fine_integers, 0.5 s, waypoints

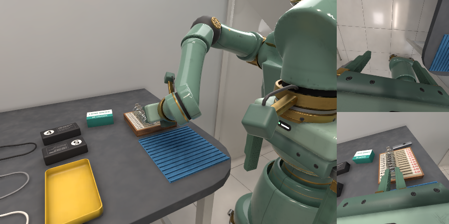R 599 -144 78, 11 -88 -46, -99 -13 2, 13. L 532 282 136, 0 0 -100, 0 -100 0, 110. Camera 752 435 358, -30 -86 -42, -94 33 -1
59928,-14398,7782,16710,-14526,10000,1340,53177,28164,13631,-31410,0,31,11000

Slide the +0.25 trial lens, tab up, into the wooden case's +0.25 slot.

60729,-14816,7134,16400,-14338,10508,1056,53164,28150,13633,-31411,-10,30,11000
